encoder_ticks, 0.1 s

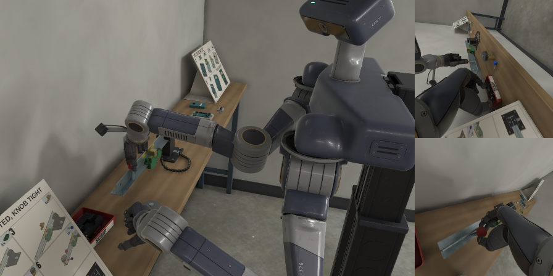R joints -59 81 76 58 -107 -78 60, 591 -39 136, -1 -1 -100, 56 -83 0, 18, tips 13 30 124, 24 64 125, 5 63 125, -10 43 56, -22 42 51. L joints 90 43 -79 112 80 -67 -95, 468 248 113, 71 1 -71, -4 100 -2, 20, tips 15 -22 124, 15 -71 125, 7 -44 74, -10 -40 66, -21 -39 59. Torso joints 598. Base. Camera 133 860 721, 21 -87 -44, -96 -26 5
1381,2966,2914,2709,834,1165,2733,18,13,30,124,24,64,125,5,63,125,-10,43,56,-22,42,51,3070,2539,1148,3326,2959,1290,969,20,15,-22,124,15,-71,125,7,-44,74,-10,-40,66,-21,-39,59,598,0,0,2048

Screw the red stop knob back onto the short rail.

1393,2967,2907,2683,825,1142,2774,4,19,51,117,22,55,122,5,55,121,-10,43,56,-21,42,51,3070,2539,1148,3327,2959,1290,970,20,15,-23,124,15,-72,125,7,-44,74,-10,-40,66,-21,-39,59,598,0,0,2048
